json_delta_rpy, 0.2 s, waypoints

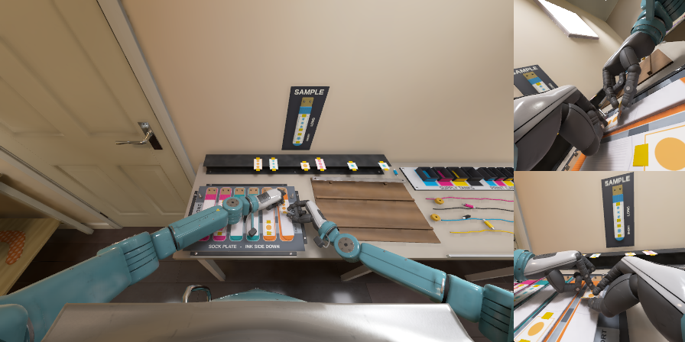R 414 -126 30, 29 75 -60, 95 -17 26, 2, tips 15 33 124, 16 55 124, 7 45 63. L 460 -99 19, 30 -52 -80, -40 70 -59, 0, tips 21 -44 80, 17 -48 124, 6 -44 75. Base. Head 0 50. Camera 110 1 628, 64 0 -77, 0 -100 0

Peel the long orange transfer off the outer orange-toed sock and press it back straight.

{"right": {"position": {"x": -4.0, "y": -10.0, "z": 2.0}, "rotation": {"roll": 0.1, "pitch": 0.1, "yaw": 0.0}, "grip": 0.04, "thumb": {"thumb_x": 1.7, "thumb_y": -1.0, "thumb_z": 0.0}, "index": {"index_x": 0.0, "index_y": 3.0, "index_z": 0.0}, "middle": {"middle_x": 0.0, "middle_y": 0.0, "middle_z": 2.0}}, "left": {"position": {"x": 1.2, "y": 2.8, "z": -6.9}, "rotation": {"roll": 0.6, "pitch": 0.1, "yaw": 0.3}, "thumb": {"thumb_x": 0.0, "thumb_y": -0.4, "thumb_z": 0.0}, "index": {"index_x": -0.9, "index_y": -1.6, "index_z": -0.1}, "middle": {"middle_x": 0.0, "middle_y": 0.0, "middle_z": -0.1}}, "head": {"pan": -0.1, "tilt": -0.1}}
